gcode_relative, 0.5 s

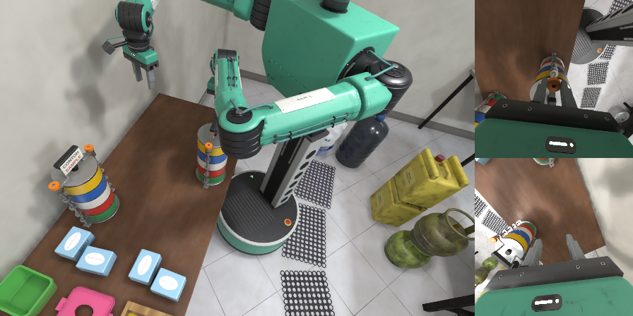R 537 -285 1215, 1 1 -100, 35 -94 0, 50. L 294 -159 1104, 0 0 -100, -64 77 0, 27. Base. Camera 730 461 1747, -43 -46 -78, -83 55 13

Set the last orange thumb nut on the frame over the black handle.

T2 G91 G1 X-0.9 Y1.0 Z-28.6 A0.0 B0.0 C0.0 S19.5
